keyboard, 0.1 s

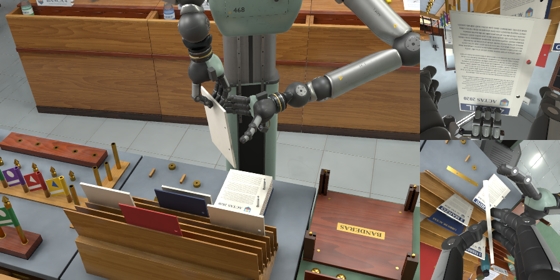R -36 733 1093, 14 99 6, 88 -16 44, 1, tips 0 -11 143, 23 8 146, 0 8 146, -23 8 146. L 0 822 1112, -91 9 -40, 40 1 -92, 126, tips 0 93 134, 23 -90 136, 0 -91 136, -23 -91 136. Base. Camera 1165, -4 62 78, 100 6 0

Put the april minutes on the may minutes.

R> x1 L> a8 f1 s4
